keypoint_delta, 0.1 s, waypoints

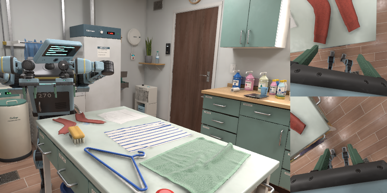R -755 298 1357, 5 99 -16, -94 0 -33, 50. L -547 297 1426, 7 98 -17, -94 2 -33, 110. Base. Camera 1300, 1 20 98, 100 -3 0

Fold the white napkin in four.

R502500500499501500499501500 L503501500498500501498502501 B509522526
